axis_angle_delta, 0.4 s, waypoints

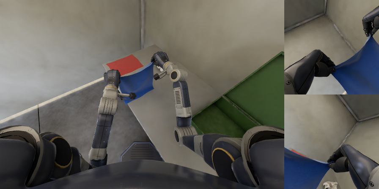R 640 -74 307, 64 30 -71, 64 30 71, 0, tips 12 41 125, 21 50 125, 3 50 127, -13 47 121, -27 49 109. L 499 142 305, 70 6 -71, -71 -6 -71, 0, tips 15 -42 125, 21 -52 126, 3 -49 125, -13 -47 122, -27 -49 109. Base. Head 0 57. Camera 103 0 724, 54 0 -84, 0 -100 0

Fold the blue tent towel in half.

right position: 3.1 2.0 -3.2; rotation: 0.18 -0.97 -0.14 0.1; thumb: 0.4 2.1 -0.8; index: -0.1 -1.1 -0.4; middle: 0.1 -0.9 -0.4; ring: 0.0 0.0 0.0; little: 0.0 0.0 0.0
left position: 3.1 2.0 -3.3; rotation: 0.07 1.00 0.02 0.1; thumb: 0.2 -2.1 -0.8; index: -0.1 1.5 -0.6; middle: 0.2 0.5 -0.2; little: 0.0 0.0 0.0
base: 0.0 0.0 0.0
head: 0.2 -0.1
